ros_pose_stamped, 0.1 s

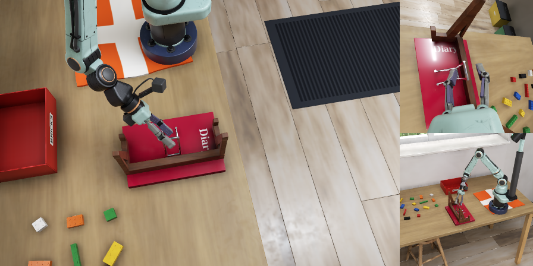R 359 -47 119, 45 55 -70, 84 2 55, 42. Camera 679 -30 858, -39 7 -92, 18 98 0
pose: {position: {x: 0.3588, y: -0.0473, z: 0.1185}, orientation: {x: -0.587, y: -0.712, z: -0.385, w: 0.002}}
gripper: {position: 0.0420}

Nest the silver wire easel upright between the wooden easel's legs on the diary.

pose: {position: {x: 0.3461, y: -0.0641, z: 0.1570}, orientation: {x: -0.588, y: -0.713, z: -0.381, w: 0.005}}
gripper: {position: 0.0680}
